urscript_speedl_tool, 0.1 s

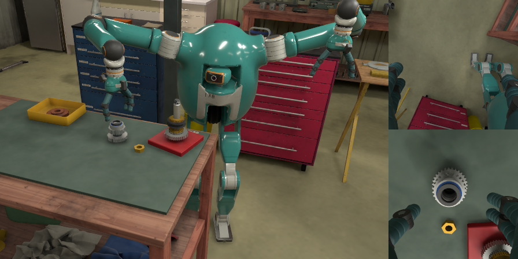R -261 572 1168, 1 100 0, 55 -1 83, 89, tips 0 -54 146, 12 53 147, -12 53 147. L 545 420 1268, 0 100 1, -100 0 0, 126, tips 0 75 145, 12 -74 147, -12 -74 147. Base. Camera 698, 2 48 88, 100 -4 0

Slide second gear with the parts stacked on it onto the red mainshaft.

speedl(in_tool([0.019, -0.019, 0.048, 0.00, 0.00, 0.00]), a=5) # right
rq_move(73) # right
set_thumb([0.000, 0.000, 0.000]) # right
set_index([0.000, 0.000, 0.000]) # right
set_middle([0.000, 0.000, 0.000]) # right
speedl(in_tool([0.000, 0.000, 0.000, 0.00, 0.00, 0.00]), a=5) # left
rq_move(0) # left
set_thumb([0.000, 0.000, 0.000]) # left
set_index([0.000, 0.000, 0.000]) # left
set_middle([0.000, 0.000, 0.000]) # left
set_base([0.000, 0.000, 0.00])
